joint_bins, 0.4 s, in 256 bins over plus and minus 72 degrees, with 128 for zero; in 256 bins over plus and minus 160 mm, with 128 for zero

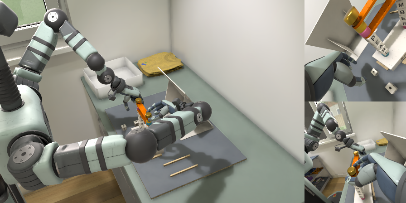R joints 100 25 64 60 4 -89 -34, 479 -54 954, -88 25 -41, 27 96 0, 21, tips 12 16 104, 13 63 105, 6 36 62, -8 34 55. L joints 140 25 36 125 38 14 -9, 483 140 861, 0 1 -100, -99 14 0, 31, tips 13 -10 104, 13 -69 105, 6 -36 62, -8 -34 55. Torso joints 613. Base. Camera 186 -862 1629, 29 76 -58, 91 -40 -7

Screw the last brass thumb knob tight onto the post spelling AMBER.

115 115 137 103 132 103 134 65 128 128 128 128 128 128 128 128 128 128 128 128 128 128 128 128 128 128 128 98 128 128 128 128 128 128 128 128 128 128 128 128 128 128 128 128
